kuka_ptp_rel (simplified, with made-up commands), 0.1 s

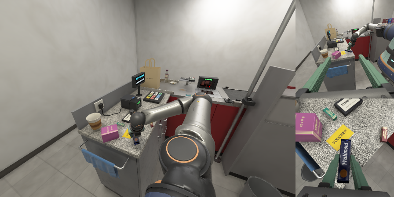R joints 75 103 -89 137 -127 76 91, 317 -461 55, 32 -35 -88, -75 -66 -1, 30. L joints 52 35 -20 96 -56 83 -46, 426 90 312, -14 -98 -17, -99 14 -2, 80. Torso joints 339. Camera 74 -85 529, 34 -82 -45, -92 -38 0

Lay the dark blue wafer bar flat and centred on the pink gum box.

R: PTP_REL {A1 1.11, A2 -3.58, A3 2.54, A4 -2.67, A5 2.31, A6 2.70, A7 -1.48}
R: GRIP(27.7)
L: PTP_REL {A1 0.00, A2 -0.01, A3 -0.01, A4 -0.08, A5 0.01, A6 0.03, A7 -0.04}
